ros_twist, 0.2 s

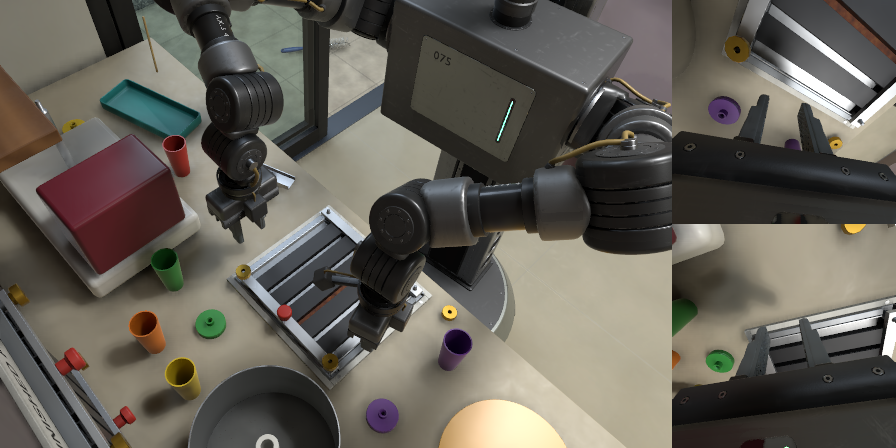R 511 -176 78, -1 0 -100, -99 13 1, 36. L 522 113 78, -1 0 -100, -98 -20 1, 36. Base. Camera 855 281 886, -46 -35 -82, -64 77 3

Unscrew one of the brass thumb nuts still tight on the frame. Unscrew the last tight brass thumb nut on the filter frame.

right_twist: {linear: {x: 0.136, y: 0.087, z: 0.010}, angular: {x: 0.00, y: 0.03, z: -1.98}}
right_gripper: {position: 0.036}
left_twist: {linear: {x: 0.171, y: -0.077, z: 0.013}, angular: {x: 0.00, y: -0.02, z: -1.54}}
left_gripper: {position: 0.036}
cmd_vel: {linear: {x: 0.000, y: 0.000}, angular: {z: 0.00}}
